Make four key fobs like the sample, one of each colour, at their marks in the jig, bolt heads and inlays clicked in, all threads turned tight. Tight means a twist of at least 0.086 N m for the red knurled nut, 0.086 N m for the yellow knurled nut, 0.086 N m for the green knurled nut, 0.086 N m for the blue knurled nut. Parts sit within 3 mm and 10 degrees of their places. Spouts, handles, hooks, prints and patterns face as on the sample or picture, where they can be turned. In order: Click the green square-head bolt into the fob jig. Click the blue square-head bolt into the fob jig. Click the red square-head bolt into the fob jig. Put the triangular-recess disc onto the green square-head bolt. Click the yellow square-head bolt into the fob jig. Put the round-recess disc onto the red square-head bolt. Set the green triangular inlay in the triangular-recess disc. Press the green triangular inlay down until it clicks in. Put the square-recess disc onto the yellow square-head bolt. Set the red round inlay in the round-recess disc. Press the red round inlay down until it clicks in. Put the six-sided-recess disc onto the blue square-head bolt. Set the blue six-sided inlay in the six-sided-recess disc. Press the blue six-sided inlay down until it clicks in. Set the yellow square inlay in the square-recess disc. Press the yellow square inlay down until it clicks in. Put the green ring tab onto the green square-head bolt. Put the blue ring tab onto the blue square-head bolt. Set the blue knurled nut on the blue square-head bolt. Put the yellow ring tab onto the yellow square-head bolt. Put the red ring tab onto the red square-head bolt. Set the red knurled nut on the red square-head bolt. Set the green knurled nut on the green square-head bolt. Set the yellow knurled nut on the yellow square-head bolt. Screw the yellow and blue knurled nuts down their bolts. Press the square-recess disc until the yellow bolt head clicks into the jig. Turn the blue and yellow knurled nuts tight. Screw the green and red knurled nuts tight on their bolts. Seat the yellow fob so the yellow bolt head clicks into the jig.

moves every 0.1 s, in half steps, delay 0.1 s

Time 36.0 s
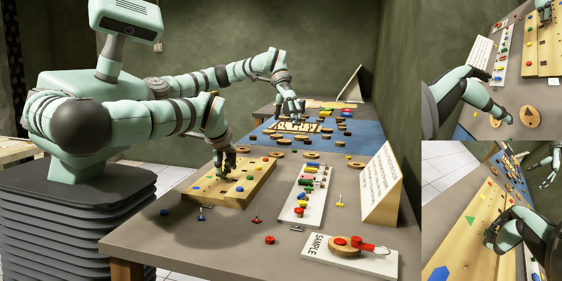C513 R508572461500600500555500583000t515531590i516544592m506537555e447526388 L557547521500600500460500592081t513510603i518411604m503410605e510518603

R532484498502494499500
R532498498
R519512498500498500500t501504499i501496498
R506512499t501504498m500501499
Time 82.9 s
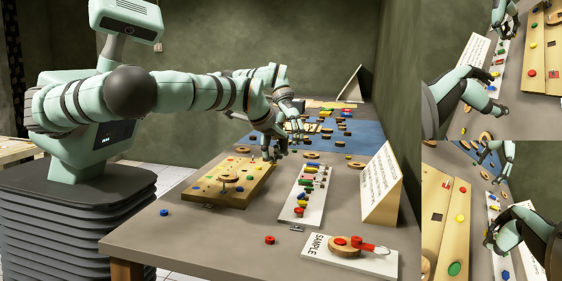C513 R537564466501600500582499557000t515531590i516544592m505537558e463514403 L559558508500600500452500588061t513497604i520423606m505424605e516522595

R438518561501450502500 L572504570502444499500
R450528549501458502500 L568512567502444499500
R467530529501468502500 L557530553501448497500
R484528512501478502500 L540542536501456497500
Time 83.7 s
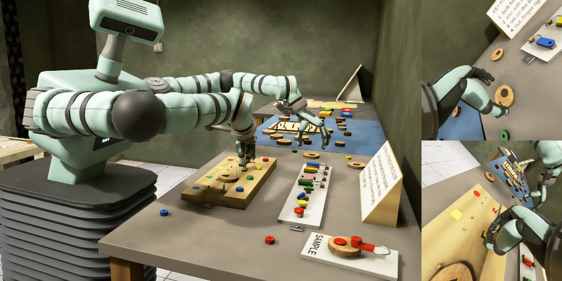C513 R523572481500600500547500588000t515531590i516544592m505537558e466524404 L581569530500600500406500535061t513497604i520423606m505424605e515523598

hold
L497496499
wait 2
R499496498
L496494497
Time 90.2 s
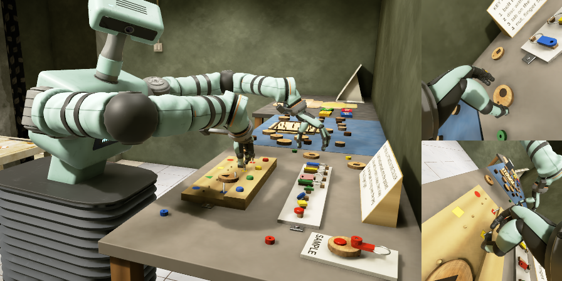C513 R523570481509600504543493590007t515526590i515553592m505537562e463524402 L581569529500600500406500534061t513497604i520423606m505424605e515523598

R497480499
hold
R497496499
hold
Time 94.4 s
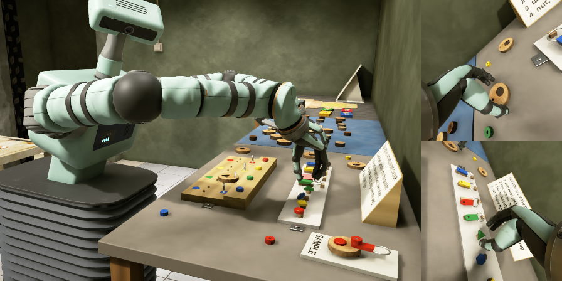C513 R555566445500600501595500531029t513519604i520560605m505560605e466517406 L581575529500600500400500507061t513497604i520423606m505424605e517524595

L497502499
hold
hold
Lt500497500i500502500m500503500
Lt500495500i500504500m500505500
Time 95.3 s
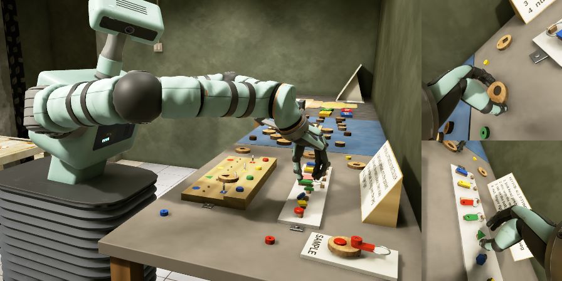C513 R555566445500600500595500531029t513519604i520560605m505560605e466516406 L581576529500600500400500507051t513492604i520428606m505430605e517524594

Lt500501500i500504500m500499500
Li500505500
Lt499500500i500499500m501500500
Lt500493500i500501500m500503500
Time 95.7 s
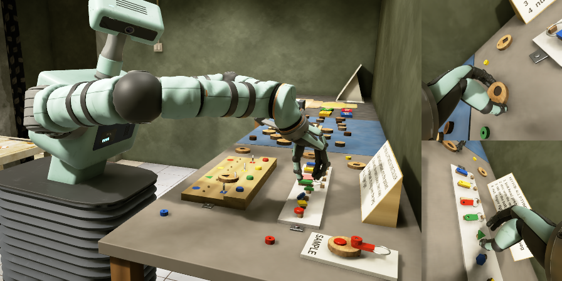C513 R555566446500600500595500531029t513519604i520560605m505560605e466516406 L581576529500600500400500507050t513493604i520432606m505430605e517524594

Lt501488499i500502499m500506499
Lt501486499i499506499m500507499
hold
Lt501487499i499507500m500508499
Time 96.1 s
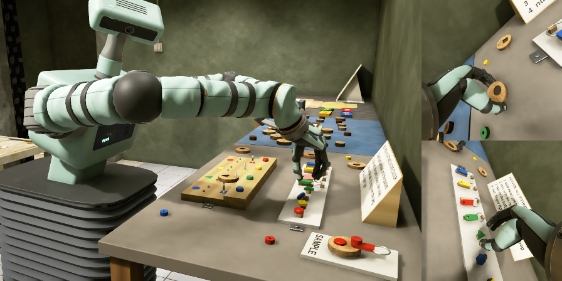C513 R555566446500600500595500531029t513519604i520560605m505560605e466516406 L581576529500600500400500507047t513490604i520431605m505431605e517524594

hold
hold
L497480499500506500500
L495462498500514500500
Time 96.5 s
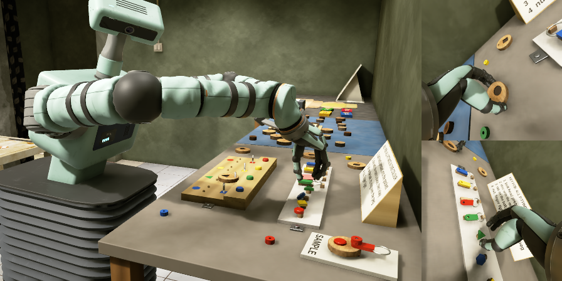C513 R555566445500600500595500531029t513519604i520560605m505560605e466516406 L581575529500600500400500508046t513491605i520432605m505432605e517524594

L489448496500528500500
L480444492500542500500
L465448483500552500500
L452458474500556500500
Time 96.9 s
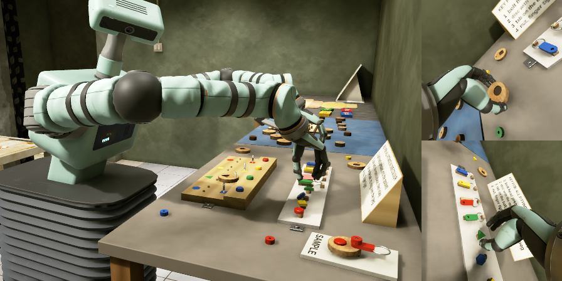C513 R555566446500600500595500531029t513519604i520560605m505560605e466516406 L577564527500600500407500537046t513491605i520432606m505432605e514520599

L441472471500558500500
L436482469500558500500
L435490467499558503500
L435496467499558503500
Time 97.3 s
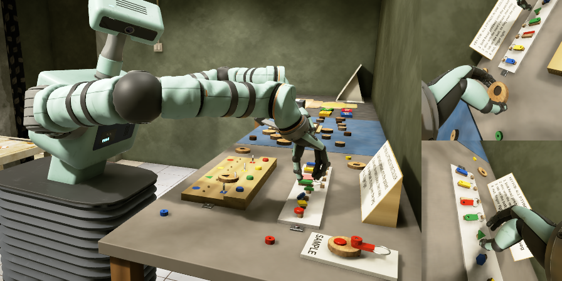C513 R555566446500600501595500531029t513519604i520560605m505560605e466517406 L566560521501600500428501569046t513491605i520432606m505432605e512520602

L435498467501558502500
L432498466501558502500
L432498466498558501500e511508486
L434498465498558501500
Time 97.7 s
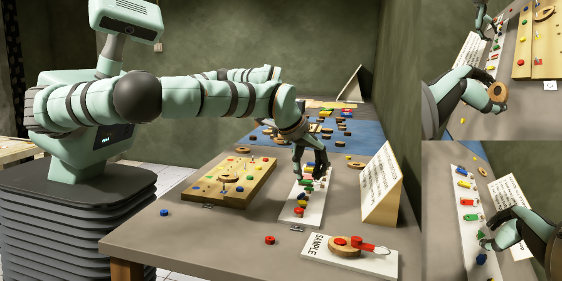C513 R555566446500600500595500531029t513519604i520560605m505560605e466517406 L550560514501600500470500595046t513491605i520432606m505432605e512521602

L434498465501558502500
L432498466501558502500
L432500466501558502500
L436504469501556502500
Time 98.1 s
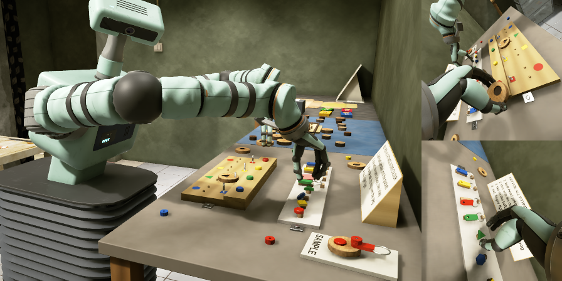C513 R555566446500600500595500531029t513519604i520560605m505560605e466517406 L536560506500600500514500599046t513491605i520432606m505432605e516524597

L444508472500550500500
L453512476500544500500
L468516484500534500500t499487499
L483516493501522502500
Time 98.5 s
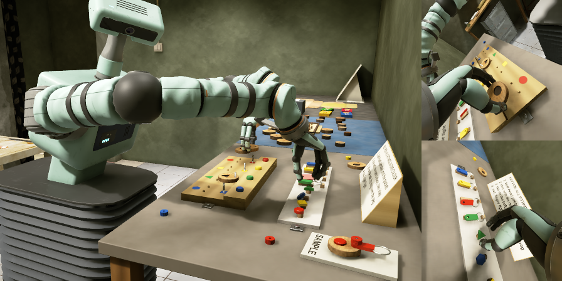C513 R555566445500600500595500531029t513519604i520560605m505560605e466517406 L527563501501600500543500590046t513491605i520432606m505432605e519527591

L492510497501512502500
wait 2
Lt501486499
hold
L498498501500498500500
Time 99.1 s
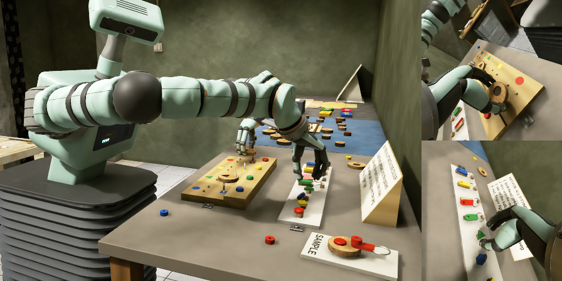C513 R555566445500600501595500531029t513519604i520560605m505560605e466517406 L526565501500600500550500586046t512491605i520432606m505432605e520530589

L499500503499496498500
L498502501499496498500
L497502499
L497504499
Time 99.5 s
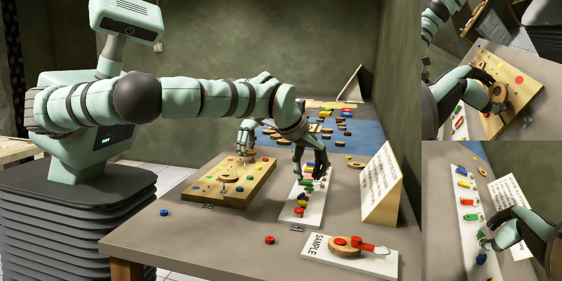C513 R555566445500600501595500531029t513519604i520560605m505560605e466517406 L526566501500600500548500588046t512491605i520432606m505432605e520530590

L498506501t502486498
hold
hold
hold
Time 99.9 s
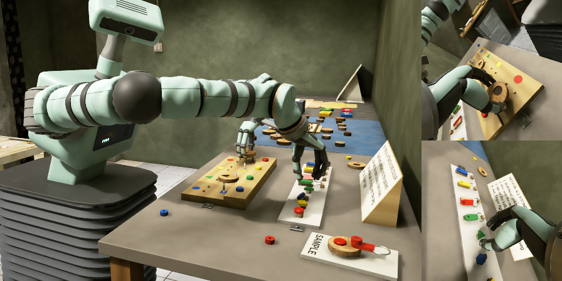C513 R555566445500600501595500531029t513519604i520560605m505560605e466517406 L526567501501600500548500588046t513491605i520432606m505432605e520531590

hold
L497500499
L497504499
L497506499
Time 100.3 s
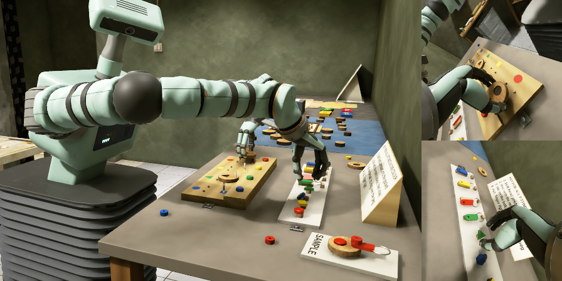C513 R555566445500600501595500531029t513519604i520560605m505560605e466517406 L526568501500600500548500588046t513491604i520432606m505432605e520531590

L498508501
L498510501
L497510499
L497508499
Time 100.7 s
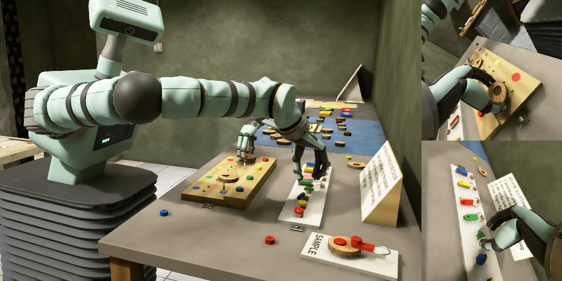C513 R555566445500600501595500531029t513519604i520560605m505560605e466517406 L526570501500600500548500588046t513491604i520432606m505432605e520532590

L497504499
hold
hold
Lt500490499i500505499m500505499
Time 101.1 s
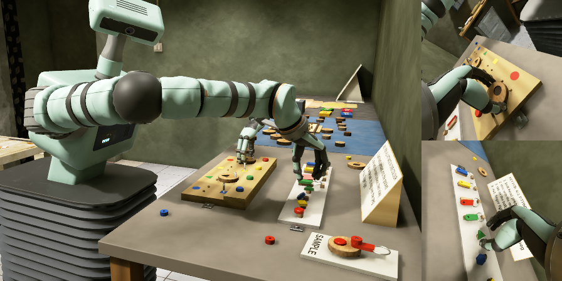C513 R555566445500600500595500531029t513519604i520560605m505560605e466517406 L526572501500600500548500588046t513491604i520432606m505432605e520533590

Lt500497500i500502500m500502500
Lt500501500i500499500m500499500
Lt500501500i500498500
Lt500501500i500498500m500498500
Lt500502500i500497500m500497500
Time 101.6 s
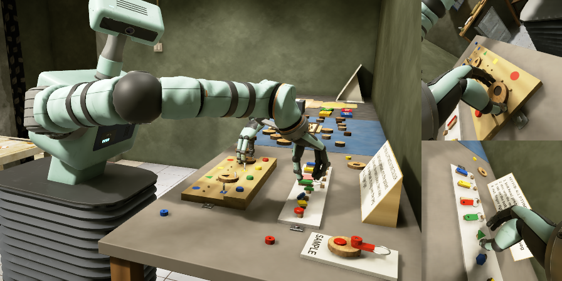C513 R555566445500600501595500531029t513519604i520560605m505560605e466517406 L526572501500600500548500588050t513493604i520430605m505430605e520533590

Lt500505500i500494500m500494500
hold
hold
hold
L496496502t499500500
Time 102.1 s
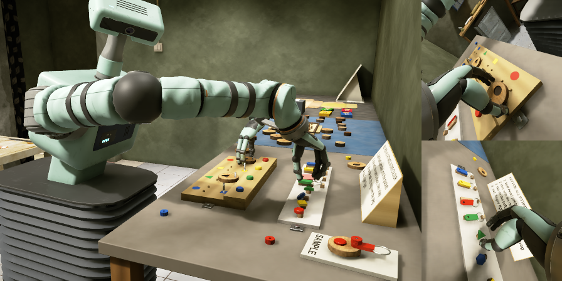C513 R555566445500600501595500531029t513519604i520560605m505560605e466517406 L526572501500600500548500588061t513498604i520424605m505424605e520533590

L496488502
L497480499
L497472499
L497468499
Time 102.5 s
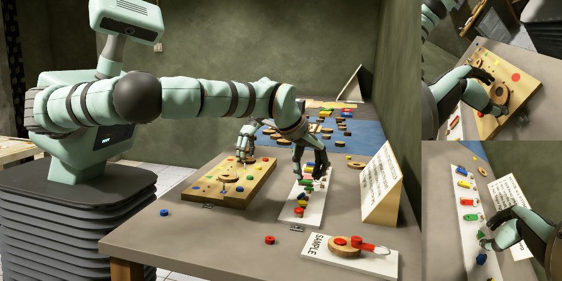C513 R555566445500600500595500531029t513519604i520560605m505560605e466517406 L526569501500600500548500588061t513497604i520424605m505424605e520532590

L498472501
L498480501
L497488499
L497494499
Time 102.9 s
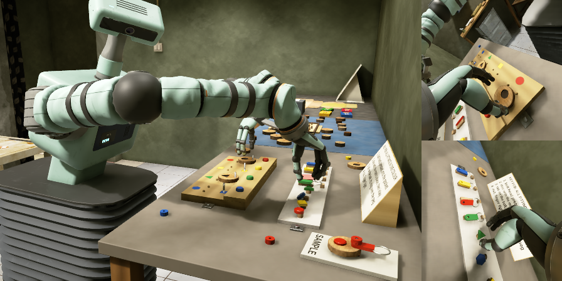C513 R555566445500600501595500531029t513519604i520560605m505560605e466517406 L526564501501600500548500588061t513497604i520424605m505424605e520530590

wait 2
R496504502
R496512502
R496518502
R496522502
